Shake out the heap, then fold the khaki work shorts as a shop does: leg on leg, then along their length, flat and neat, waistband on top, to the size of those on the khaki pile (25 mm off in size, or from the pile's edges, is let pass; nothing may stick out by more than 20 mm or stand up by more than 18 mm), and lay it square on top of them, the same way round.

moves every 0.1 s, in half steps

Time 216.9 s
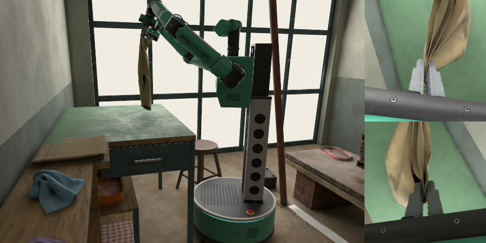C514 R436484738465570438409460506008e518505809 L434474706460592503591540493006e492466629

hold
hold
hold
hold
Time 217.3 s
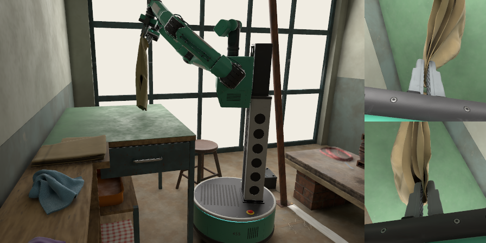C514 R436484738465570438409460506008e518505809 L434474706460592503591540493006e492466629

hold
hold
hold
hold
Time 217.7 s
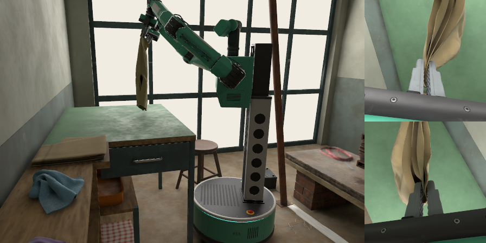C514 R436484738465570438409460506008e518505809 L434474706460592503591540493006e492466629

hold
hold
hold
hold
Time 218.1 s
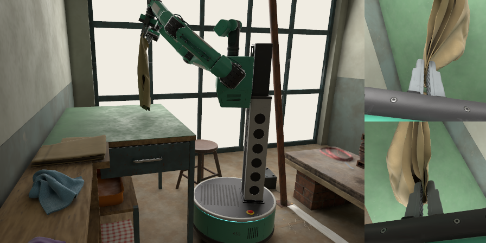C514 R436484738465570438409460506008e518505809 L434474706460592503591540493006e492466629

hold
hold
hold
hold
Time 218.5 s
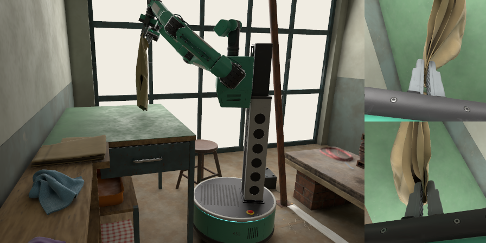C514 R436484738465570438409460506008e518505809 L434474706460592503591540493006e492466629

hold
hold
hold
hold
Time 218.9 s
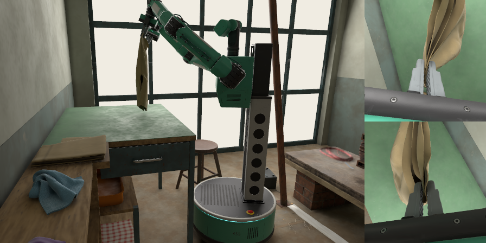C514 R436484738465570438409460506008e518505809 L434474706460592503591540493006e492466629

hold
hold
hold
hold
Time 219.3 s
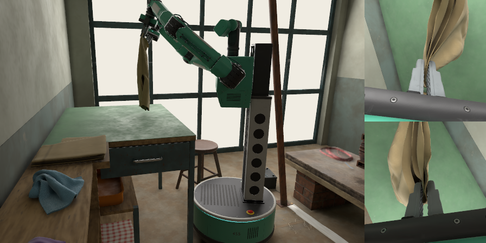C514 R436484738465570438409460506008e518505809 L434474706460592503591540493006e492466629

R512504495 L514504497
R524514496 L524514496
R538524495 L538524495
R549532493 L549530493
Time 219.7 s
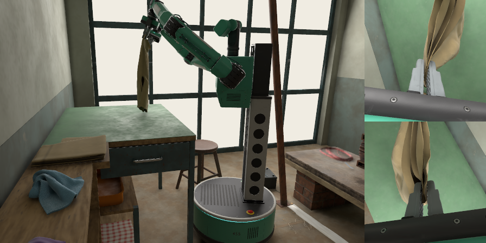C514 R441488737465570438409460506008e520508812 L438478706460591503591541493006e491466625

R553536491 L555536492
R551538493e536522530 L553538491500500500500
R547534493 L549536491
R545534493 L545532493
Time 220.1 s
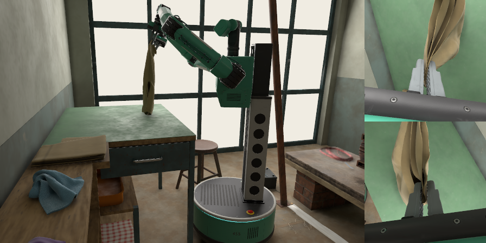C514 R451496736464570439409459507008e528512818 L449486705459591503591541494006e489467618

R543534493500498498500 L541532493502500498500
R541532493502498496500 L541534493502500496500
R539532493 L539534491
R539532491500500496500 L539534489500500496500
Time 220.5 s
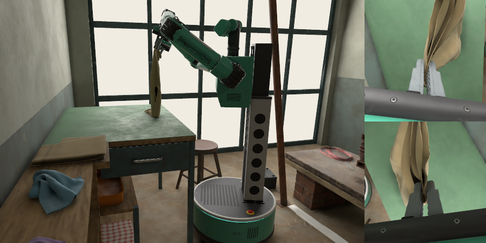C514 R459504735466571439408461506008e534516822 L457494704461592504592539494006e487469613

R539530491 L539532489
R535530488502498498500 L537530486500500498500
R531528486504496498500 L537530484502498498500
R529526484504496496500 L535532484504496496500
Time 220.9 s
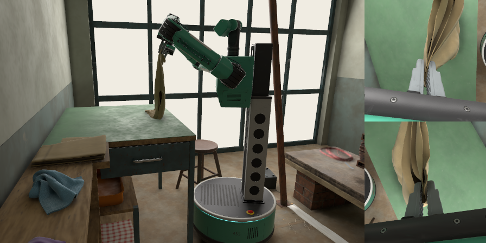C514 R466510734467573439408462504008e538519825 L464501702462593504592538495006e486471609

R529526482504496496500e510500505 L533532482506496496500
R527526482506496496500 L533530480506496496500
R527522482506496498500 L534528478506496498500
R527522482506496498500 L532528476506496498500
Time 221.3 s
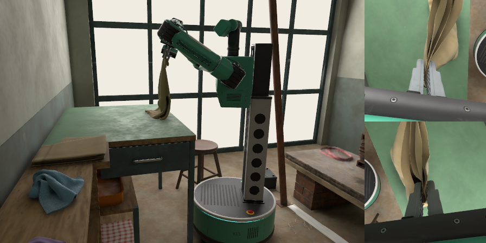C514 R471516730471576441407464500008e539519825 L471508698464593507593536500006e484474603

R525522480506496496500 L532530476504498496500
R524522477506496496500 L532530476504496496500
R524522476506494496500 L534532474506496496500
R526524476508494497500 L536534472508494497500
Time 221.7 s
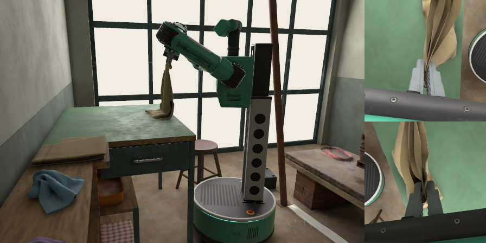C514 R476521726474579444406466496008e538519825 L477515694466593510594534504006e483476597

R524526472510494497500 L538538470510494497500e498514464
R524526470510492497500 L540540469510494497500
R524522472508492497500 L538536470510494495500
R522520475508494497500 L534532474508494495500
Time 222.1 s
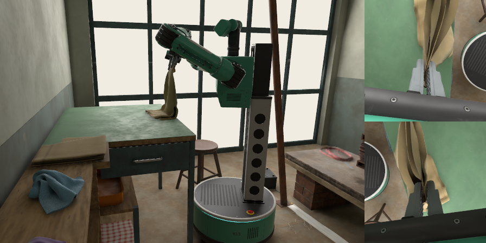C514 R480527721479583448406469489007e534519823 L485524688467593516594531510006e483480589

R517516481510494497500 L525524480508492497500
R513510487510494497500 L517516485508492497500
L511506491
R504500496502498498500
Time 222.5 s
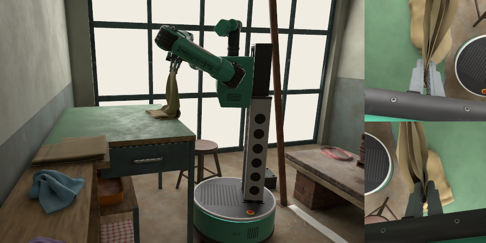C514 R483530718483586453405472484007e531518821 L489528685469593519595528516006e483482585

hold
hold
hold
hold
L500498498
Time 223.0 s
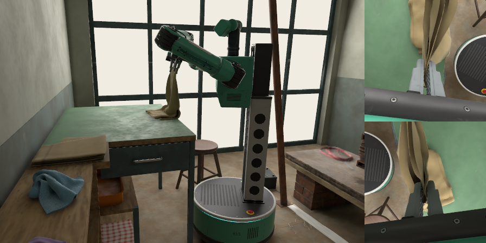C514 R483530718483587453405473483007e530518821 L489528685469593519595528516006e483482585

L498498498
hold
L502498496502500500500
hold
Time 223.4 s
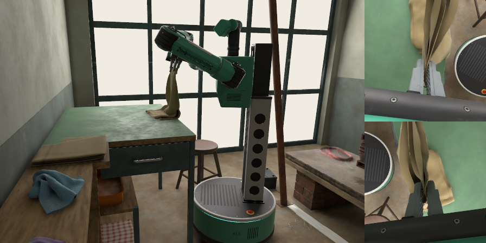C514 R483530718483587453405473483007e530518821 L488528685469593519595528516006e483482585

hold
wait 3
R502492498e500490500 L502492498e500494500
R502480498e500480500 L502480498e500484500
R502466498e500468500 L502466498e498472500
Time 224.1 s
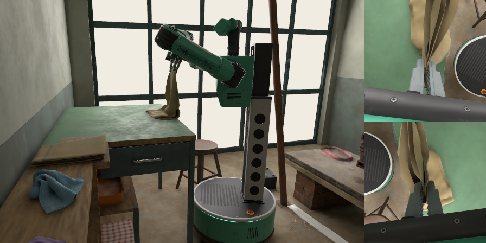C514 R483528718483587453405473483007e531516821 L488526685469593519595528516006e483481585

R502456498e498460498 L502456496e498462500
R502446498e496454498 L502446496e500454500
R502444498e496454498 L502444496e500454500
R502446496e496454498 L502446498e500456500
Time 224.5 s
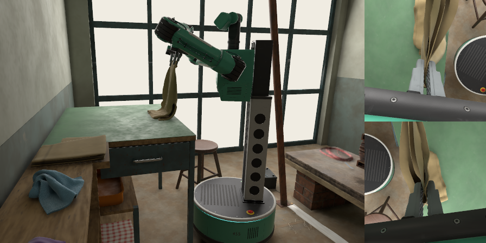C514 R483518718483587453405473483007e530506821 L488516685469593519595528516006e483471585

R502452496e498456498 L504452498e500458500
R502456498e498460498 L504456498e500460500
R502458498e498462500 L502460496e498464500
R502456498e498460500 L502458496e498462500
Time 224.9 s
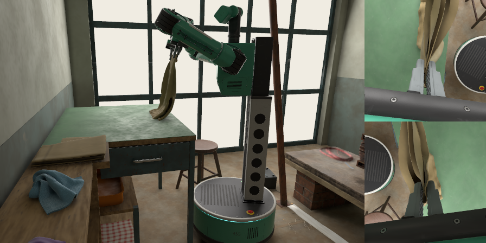C514 R483508718483587453405473483007e530497820 L488506685469593519595528516006e483462585

R502456498e498458500 L502456498e498460500
R502456498e498458500 L504456498e498458500
R502454498e498456500 L504456498e498458500
R502452496e498456500 L502452496e498458500
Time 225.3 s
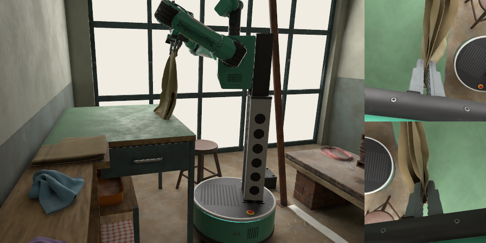C514 R483499718484587453405473483007e530488820 L488497685469593519595528516006e483452585

R502456496e500456500 L502456496e498458500
R504466496e502462502 L502466496e496464500
R504480498e502478502 L502480498e496480500
L502492498e498496500
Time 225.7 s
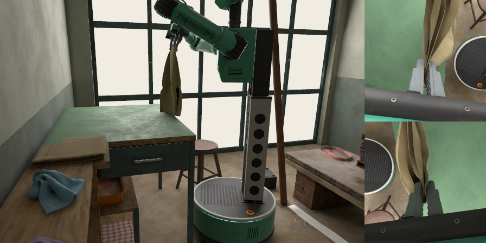C514 R483493718483586453405473483007e531480821 L488490685469593519595528516006e483445585

Le500502500
hold
hold
hold
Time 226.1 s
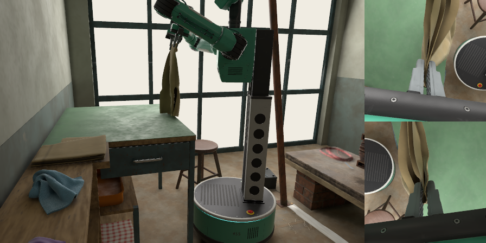C514 R483493718484587453405473483007e531480821 L488490685469593519595528516006e483445585

R502496498
hold
hold
hold
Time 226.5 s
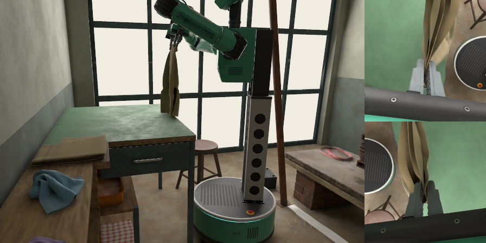C514 R483493718483587453405473483007e531480821 L488490685469593519595528516006e483445585

hold
hold
hold
hold
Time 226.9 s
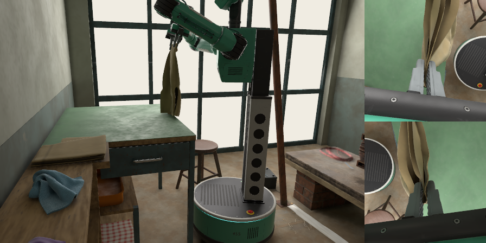C514 R483493718483587453405473483007e531480821 L488490685469593519595528516006e483445585

hold
hold
hold
hold
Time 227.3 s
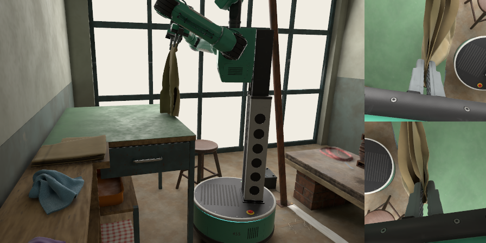C514 R483493718483587453405473483007e531480821 L488490685469593519595528516006e483445585

hold
hold
hold
hold
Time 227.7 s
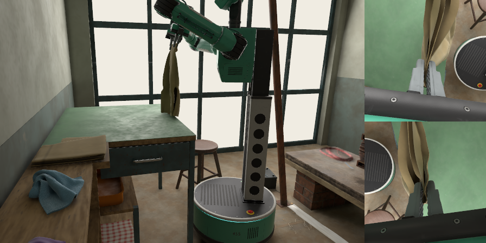C514 R483493718483587453405473483007e531480821 L488490685469593519595528516006e483445585

hold
hold
hold
hold
hold
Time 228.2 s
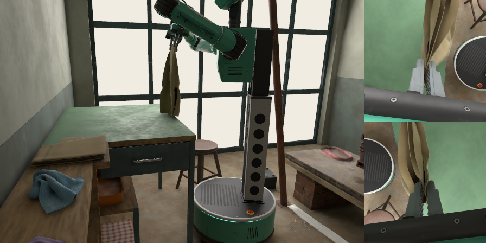C514 R483493718483587453405473483007e531480821 L488490685469593519595528516006e483445585

hold
hold
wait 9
R496490498498502504500 L496490498498500504500
R488482501495504508500 L486480501496502506500
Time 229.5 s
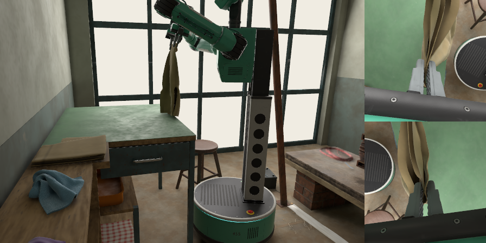C514 R482492718483586452405472484007e531480821 L488490685468593519594529516006e483444585

R478472505495504510500 L476470504493504508500
R469464508495504510500 L465462508493504510500
R461462509493504510500 L455456509495502510500
R455464509493504510500 L451456509495502510500
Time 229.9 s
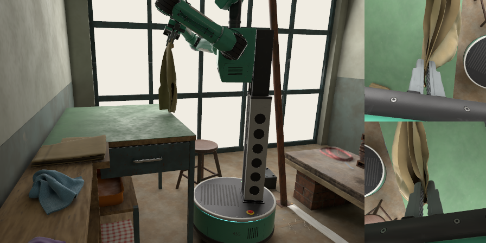C514 R476486720475583449407465488008e531479821 L480483687463592516593535512006e484441588

R453470509495504510500 L447462509495502510500
R451476507495504510500 L445470508495504510500
R447486507495502510500 L441480506495504508500
R443494506495502508500e485506491 L437486506496502506500
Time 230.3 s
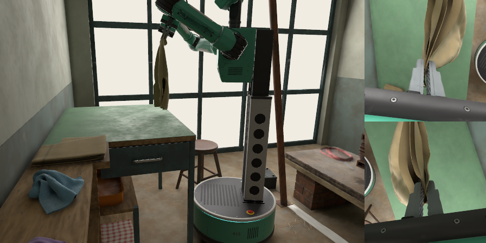C514 R465481722469579447409459491008e529480820 L468476689458590513591541509006e484440591

R435498506496504506500e481506489 L429490505496502506500
R429498505496504506500e473504482 L424490505496502506500
R422500503496502506500e467504478 L418490505498502506500
R418500503496502506500 L412490504498502506500
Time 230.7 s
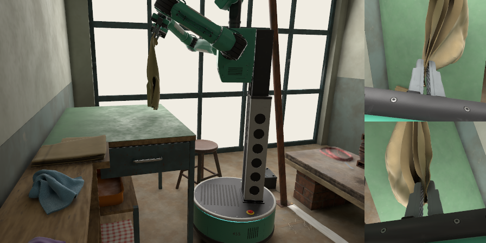C514 R449481724466576444411455494008e524481816 L451475691456589511590544506006e482442594

R416498500498504506500 L408492502496504506500
R414496498498504506500 L408492500496504506500
R416498496496504506500 L412494498495502508500e492508524
R420498497496504506500 L416494496497502508500e492506526
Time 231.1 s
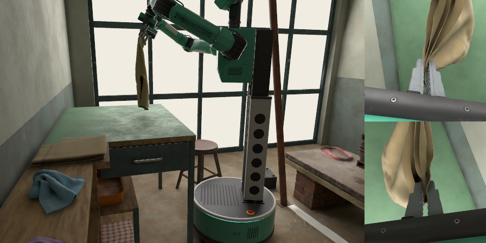C514 R430481724462573443412453498008e515482810 L431474692453588508588547503006e480445599

R426498495496504506500 L422494495498504506500
R430498491496504506500 L426494493496504506500
R433498490498502506500 L431496489498502506500
R437498488500500506500e465492460 L435496490500500506500
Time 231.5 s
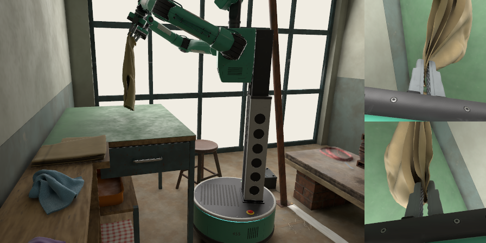C514 R414481723459570441413450501008e507483802 L414474691451587507587549499006e478447604

R437498488500500506500e465492458 L435496486500500506500
R435496486500502506500 L435496486500500506500
R435498486502502506500 L435498486500500506500
R435500486502502506500 L433500484500500506500
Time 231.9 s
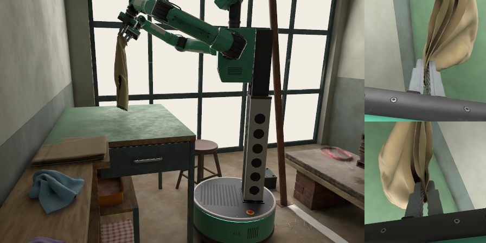C514 R400482721457568441415447501008e500481793 L400474688448585507585552499006e477449608

R433500486 L433498484502500506500
R435500484500502506500 L435498486502500506500
R439498484 L439500484500500506500
R443498484500500506500 L443498484500500506500
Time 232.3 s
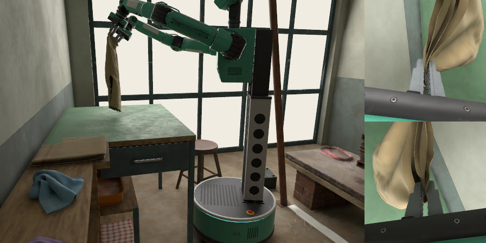C514 R385483718455567441417445501008e492480781 L385474686445584507584555499006e476452615

R445496486500500506500 L445498484500500506500
R449498487502502506500 L449498487500500506500
R455498487502502506500 L455500487500500506500
R461498489500502506500 L461498487500500506500
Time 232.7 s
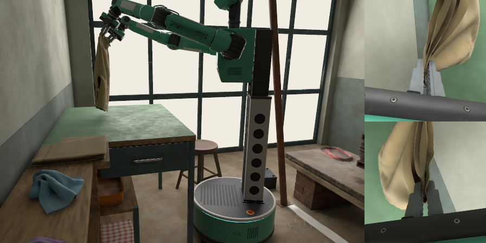C514 R373483715452565441419442501008e487478767 L373475683443582507582557499006e475455623

R468496492500502506500 L469498490500500506500
R476494492 L476498492500500506500
R486496495502500506500 L486498493500500506500
R494498494 L492496493500500506500
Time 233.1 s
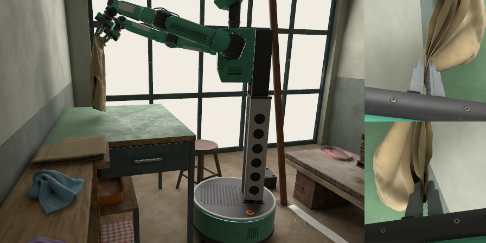C514 R367483713450564441421439501008e484475756 L366475682440580506580560499006e476457630

R500498498500502504500
hold
hold
hold
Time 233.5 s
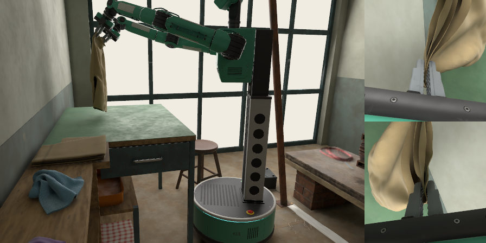C514 R366483713449563441422438502008e484475756 L365475681439579506579561499006e476457630

hold
L506498496
hold
hold
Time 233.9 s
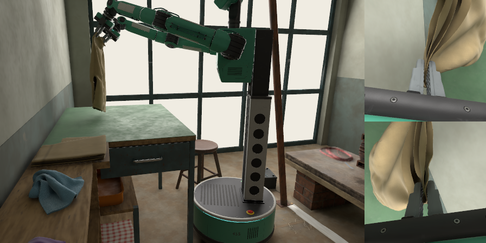C514 R366483713449563441422438502008e484475756 L365475681439579506579561499006e476457630

hold
hold
L508498497
R510498499 L510498497
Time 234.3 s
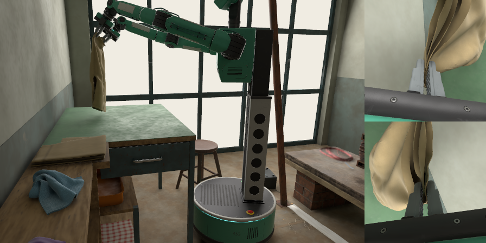C514 R366483713449563441422438502008e484475756 L365475681439579506579561499006e476457630

L512498497
R510498499
hold
hold
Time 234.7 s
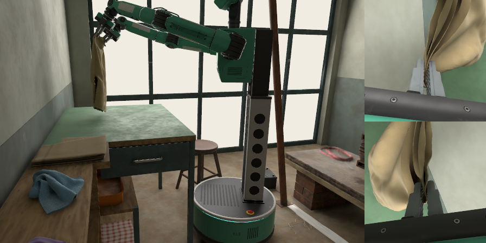C514 R367483713449563441422438502008e484476757 L366475681439579506579561499006e475457628

hold
hold
R514504497500498498500 L514504495
R526514494e501510522 L527514492
